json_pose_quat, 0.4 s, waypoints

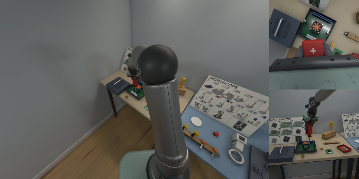R 624 86 234, 42 -12 -90, -28 -96 0, 42. Head -5 46. Camera 13 144 740, 69 -6 -72, -8 -100 0
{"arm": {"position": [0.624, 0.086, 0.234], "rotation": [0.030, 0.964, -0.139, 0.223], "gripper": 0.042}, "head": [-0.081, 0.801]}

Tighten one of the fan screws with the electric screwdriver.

{"arm": {"position": [0.695, 0.050, 0.268], "rotation": [-0.009, 0.973, 0.029, 0.227], "gripper": 0.032}}
